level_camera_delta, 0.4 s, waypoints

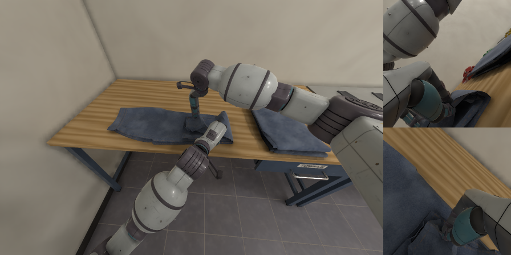R 17 452 556, 3 97 -26, -12 26 96, 0, tips 19 52 153, 26 64 154, 3 61 155. L 122 451 418, 21 69 69, -47 69 -55, 0, tips 20 -46 154, 29 -63 155, 4 -60 154. Base. Head 5 45. Camera 1325, 0 71 71, 100 0 0

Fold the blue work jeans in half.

R504479513497503499500t505530487i503481491m503489494 L500500500t505469487i500522490m502509495
